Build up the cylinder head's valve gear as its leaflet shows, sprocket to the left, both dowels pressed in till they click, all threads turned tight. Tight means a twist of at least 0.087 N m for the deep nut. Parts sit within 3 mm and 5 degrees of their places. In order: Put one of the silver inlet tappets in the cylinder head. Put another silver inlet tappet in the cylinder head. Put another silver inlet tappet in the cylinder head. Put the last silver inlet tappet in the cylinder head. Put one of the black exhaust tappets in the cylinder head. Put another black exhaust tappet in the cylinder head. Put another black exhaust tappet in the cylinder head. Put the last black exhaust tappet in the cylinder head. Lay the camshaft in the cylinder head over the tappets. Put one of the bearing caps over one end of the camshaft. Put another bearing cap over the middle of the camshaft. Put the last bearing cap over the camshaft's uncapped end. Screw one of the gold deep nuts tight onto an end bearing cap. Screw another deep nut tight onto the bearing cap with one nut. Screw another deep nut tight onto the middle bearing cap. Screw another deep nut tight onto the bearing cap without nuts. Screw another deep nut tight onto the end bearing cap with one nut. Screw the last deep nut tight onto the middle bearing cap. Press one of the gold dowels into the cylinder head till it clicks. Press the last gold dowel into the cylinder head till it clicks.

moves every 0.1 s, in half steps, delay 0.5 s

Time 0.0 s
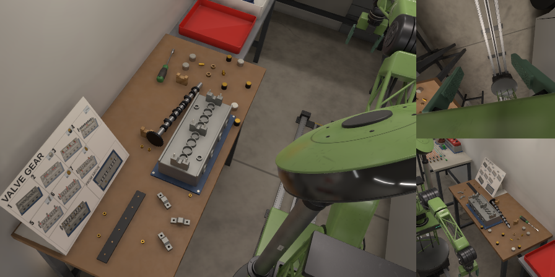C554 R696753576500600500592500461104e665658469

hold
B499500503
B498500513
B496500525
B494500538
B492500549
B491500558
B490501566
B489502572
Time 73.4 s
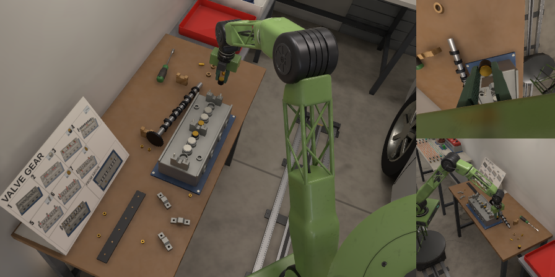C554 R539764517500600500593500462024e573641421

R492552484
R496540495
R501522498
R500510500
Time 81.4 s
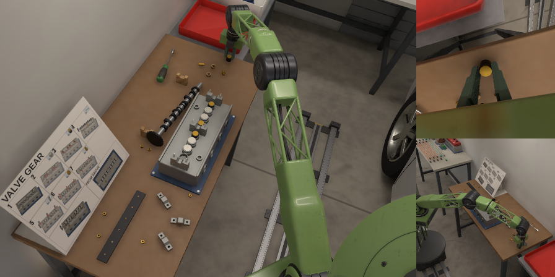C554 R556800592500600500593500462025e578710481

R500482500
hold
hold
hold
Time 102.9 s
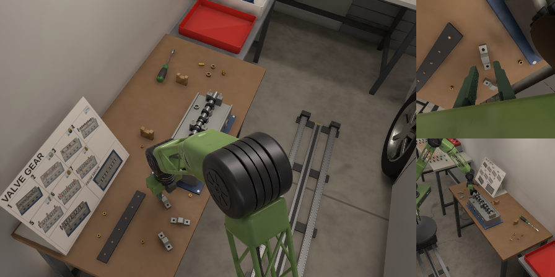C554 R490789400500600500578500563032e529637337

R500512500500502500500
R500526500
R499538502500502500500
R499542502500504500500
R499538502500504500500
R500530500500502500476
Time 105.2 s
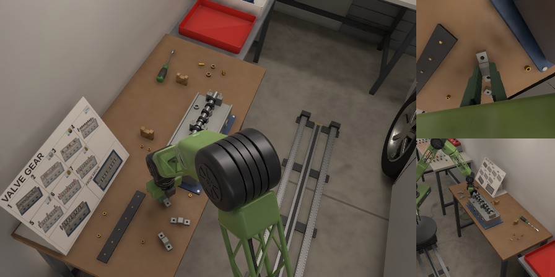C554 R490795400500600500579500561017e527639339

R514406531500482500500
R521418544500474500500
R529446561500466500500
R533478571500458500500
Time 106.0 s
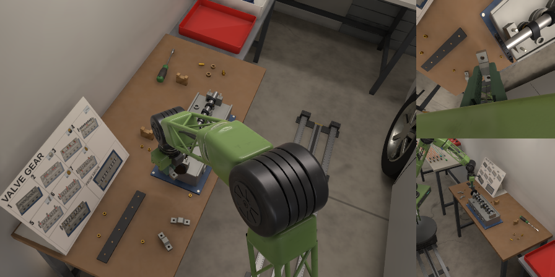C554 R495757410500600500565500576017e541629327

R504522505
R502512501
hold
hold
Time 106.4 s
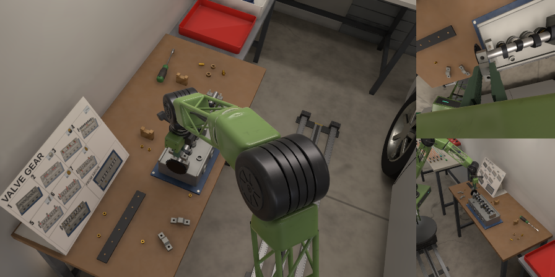C554 R501757424500600500541500591017e542633336

hold
hold
hold
R500508500
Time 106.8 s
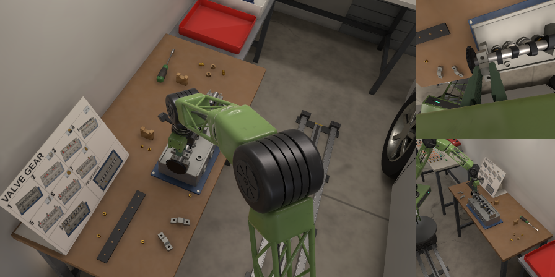C554 R502761426500600500538500592017e541634338

R502516501
R502518501
R500516500
R500518500
R500520500
R500518500
R500516500
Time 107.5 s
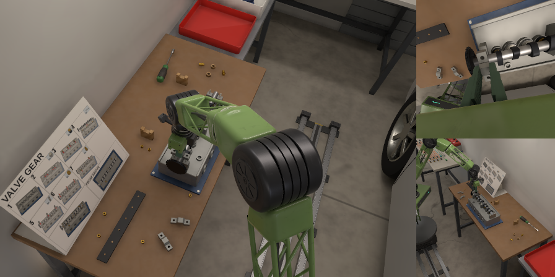C554 R502763426500600500538500592017e541635339

R500510500
hold
hold
hold
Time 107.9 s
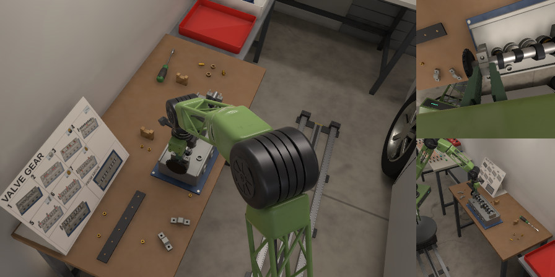C554 R502768426500600500538500592017e540636341

R500500500500500500510
R500498500500500500508
hold
hold
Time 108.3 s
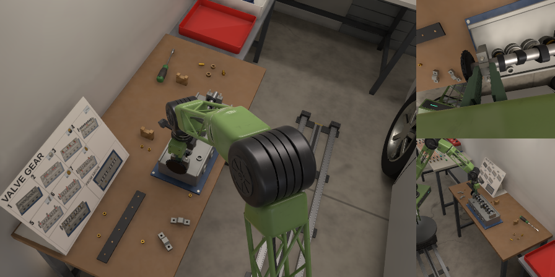C554 R502769426500600500538500592017e540637341

hold
hold
hold
R500496500
R500492500
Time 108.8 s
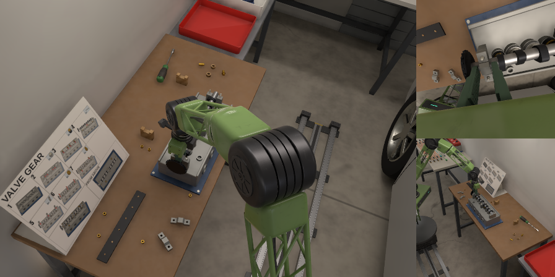C554 R502769426500600500538500592025e540637341

R500482500
R500472497500500500507
R499460492500502500500
R498456480500506500500
R494470455500512500500
R488488430500518500500
R486504411500522500500
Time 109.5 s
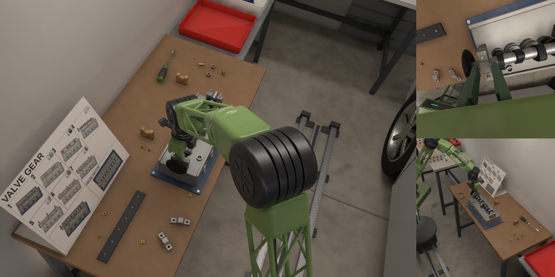C554 R502766426500600500538500592025e541635339

R487518403500524500500
R487536403500524500500
R486552408500524500500
R486560408498522499500
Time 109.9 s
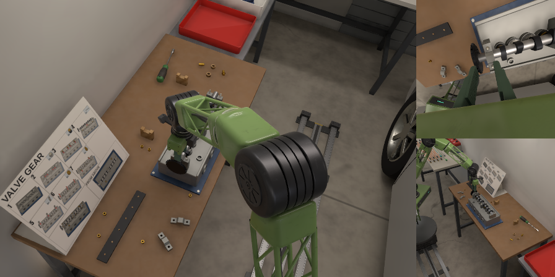C554 R501759419500600500544500590032e542630330

R487562409497522500500
R488562412499522502500
R488560415500522500500
R489556420500520500500
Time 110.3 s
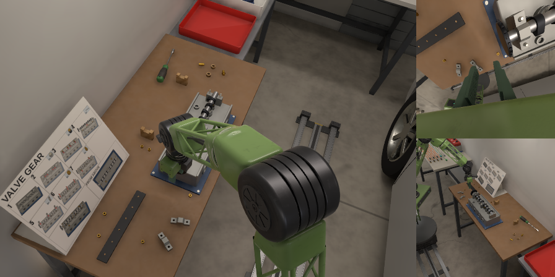C554 R498765398500600501560499580032e541626320

R488550430499518502500
R493538447497514500500
R495528461498510499500
R497516478
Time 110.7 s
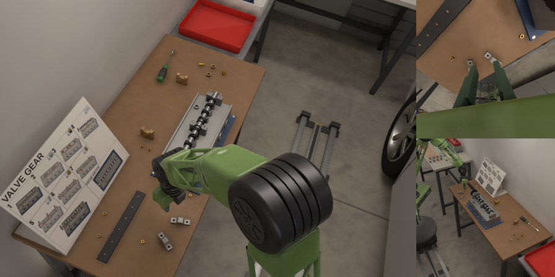C554 R496778379500600501572500569032e536626317

R497506490500502500500
R500502497
hold
hold
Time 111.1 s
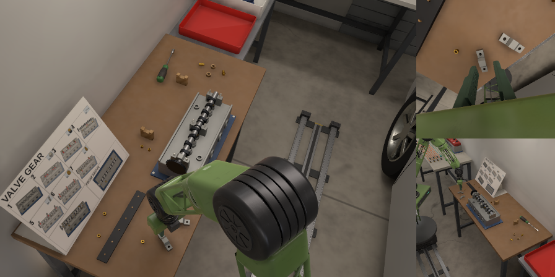C554 R494788365500600500580500560032e531627316

hold
hold
R500512500
R500524500
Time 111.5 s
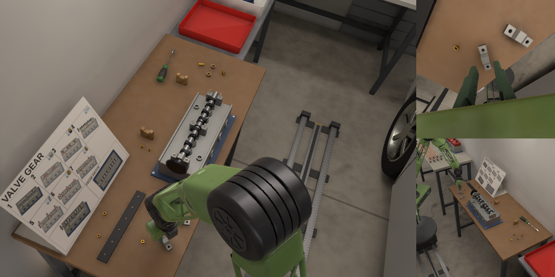C554 R493790363500600500581500558032e530627316

R500538500
R500542500
R499540502
R500528500500500500476
R501514498
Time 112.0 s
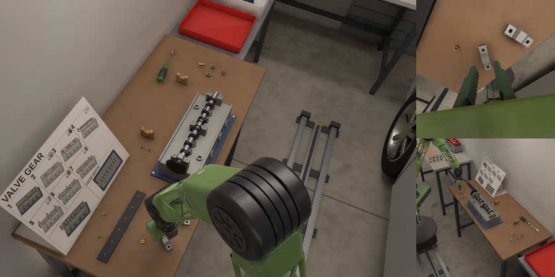C554 R493791363500600500581500558032e528628318

hold
R500498500
hold
hold
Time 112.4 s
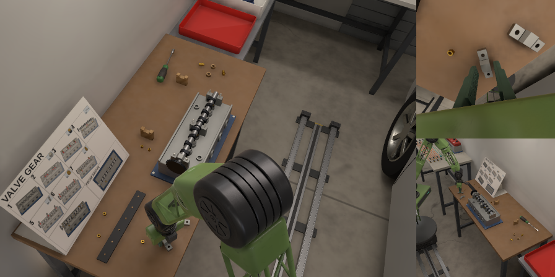C554 R493800363500600500581500558032e524633324

hold
R500496500
R500492500
R500482500
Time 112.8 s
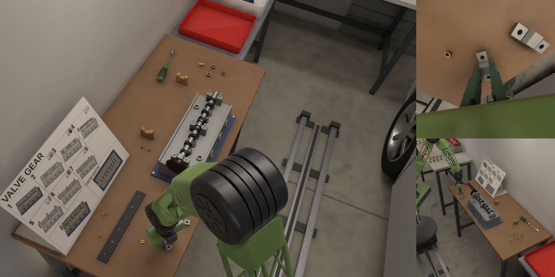C554 R493801363500600500581500558017e523633324

R502472501
R503458510500498500500
R506448522500496500500
R509442540500494500500
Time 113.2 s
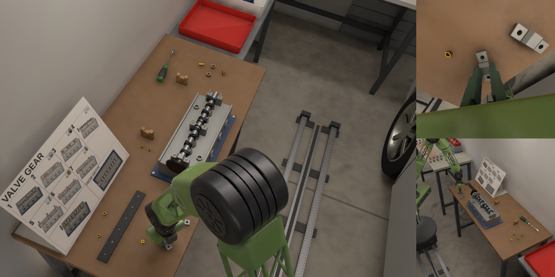C554 R493799363500600500581500558017e524632323

R513440555500492500500
R516436568500490500500
R519432573500488500500
R519432576500488500500
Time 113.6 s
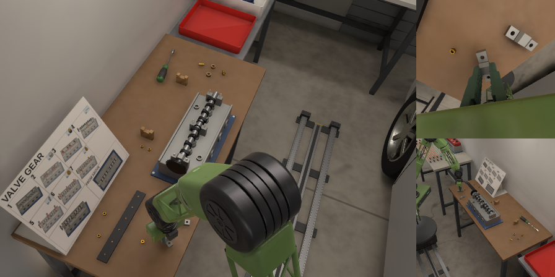C554 R494791365500600500581500559017e529628319

R518432578500488500500
R520430579500488500500
R520432579501488498500
R520442584503486500500
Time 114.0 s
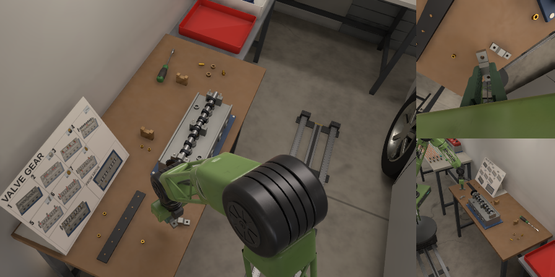C554 R497777379500600500576500565017e538625317

R521454590502486501500
R523472597500486500500
R525488601500484500500
R526500604501484498500
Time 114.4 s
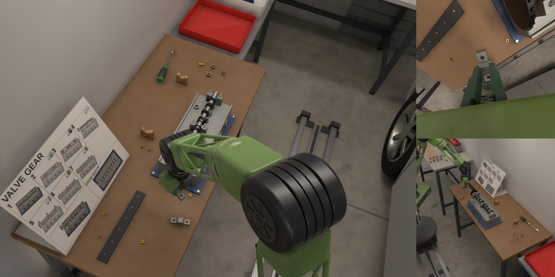C554 R501762396500600500569500572017e544624318

R526504604503484500500
R524506602502484501500
R527510602500484500500
R525512601501484498500
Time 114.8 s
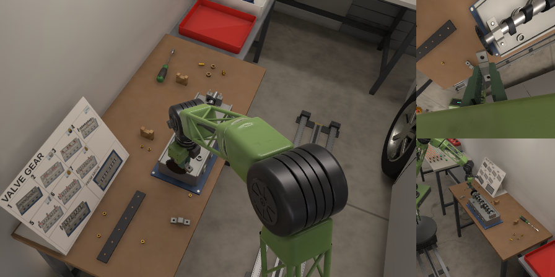C554 R506755416500600499561501579017e546628329

R524512600503484500500
R521510590502486501500
R520512579500488500500
R515512559501490498500
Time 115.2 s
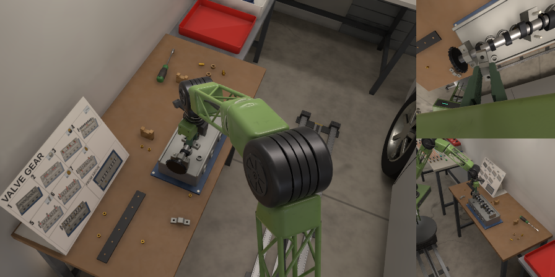C554 R512756439500600499551501586017e546637344

R509512540503494500500
R505508519
R502506507
R499504502
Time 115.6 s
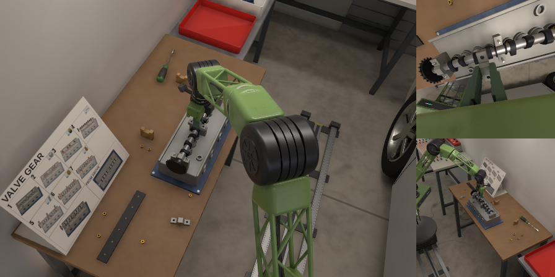C554 R517759459500600499541501591017e547647359

hold
hold
hold
hold
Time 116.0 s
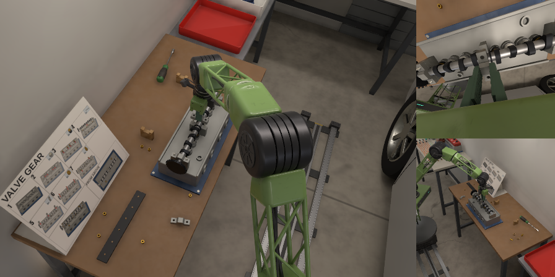C554 R518761464500600500538500592017e547650363

R502510501
R502518501
R502520501
R500516500
R500518500
R499520502
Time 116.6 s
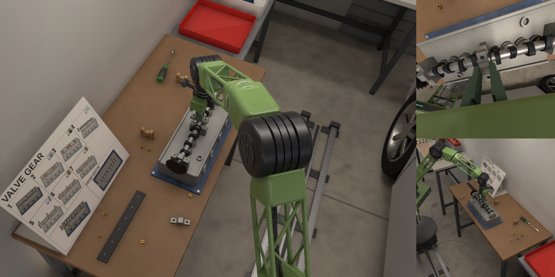C554 R518761464500600501538499592017e547650363

R500518500
R500516500
R500510500
hold
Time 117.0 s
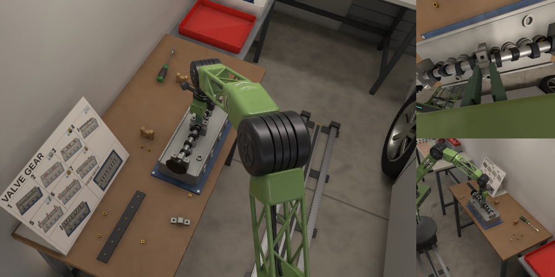C554 R518766465500600501538500592017e547651365

hold
R500500500500500500510
R500500500500500500508
hold
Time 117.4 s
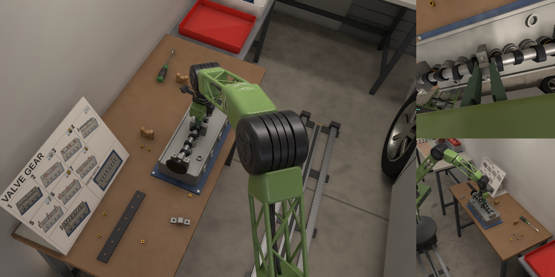C554 R518769465500600500539500592017e547653366

hold
hold
R500500500
hold
hold
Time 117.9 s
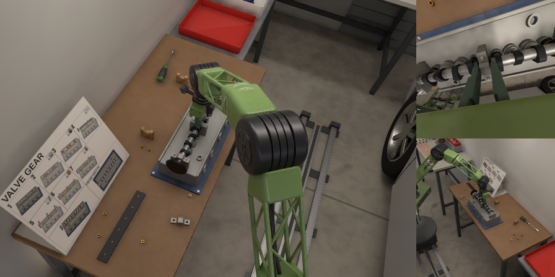C554 R518769465500600500538500592025e547653366

R500496500
R500492500
R500484500
R500478497500498500507
R497474488
R495474474500498500500
R491480453500496500500
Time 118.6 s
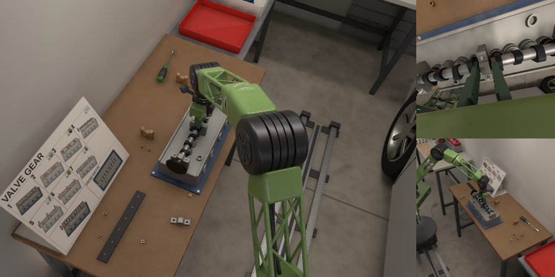C554 R518768465500600500538500592025e547652365

R490486431500494500500
R488488412500492500500
R485490399499490502500
R482490392497488500500
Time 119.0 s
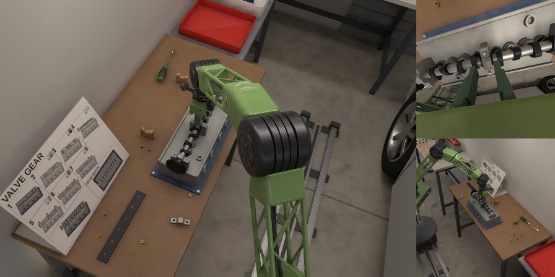C554 R518763462500600500537500593032e547649362

R484490391498490499500
R482490390500490500500
R482494390500488500500
R484500391498488499500
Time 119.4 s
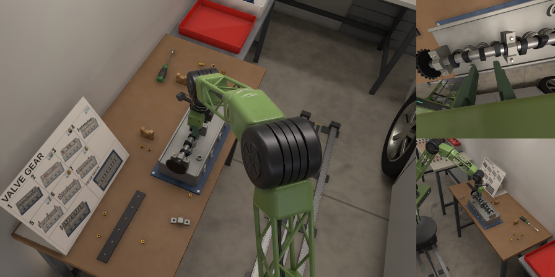C554 R515760444500600501532499595032e547639348

R482510392497490500500
R483534401497492500500
R486560413498492499500
R487578426498492499500
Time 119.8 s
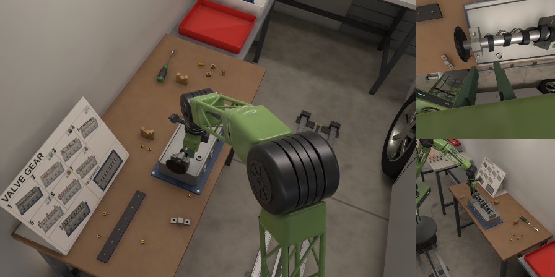C554 R511759420500600501524499597032e547629331

R489582433499494502500
R490582441499494502500
R492574448500494500500
R494556459
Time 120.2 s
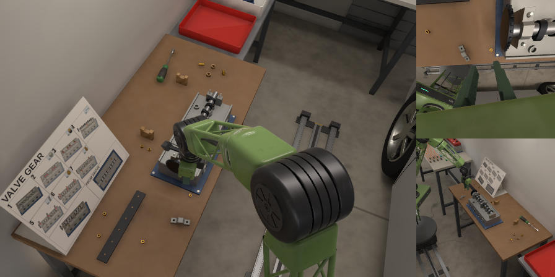C554 R508766398500600500517499599032e546625321

R495540471500498500500
R498524483
R499512492
hold
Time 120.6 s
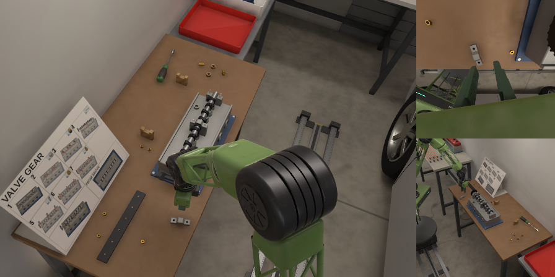C554 R506784385500600500512500599032e540628324

hold
hold
hold
hold
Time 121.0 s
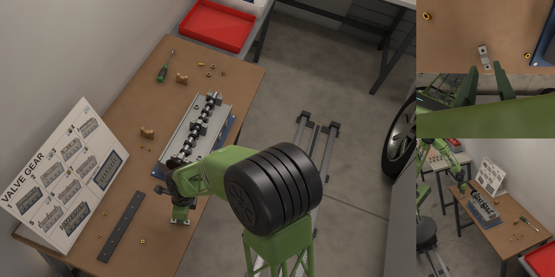C554 R505790381500600501511499599032e537629326

R500512500
R500526500
R499538502
R500540500
R500538500
R500530503500498500476
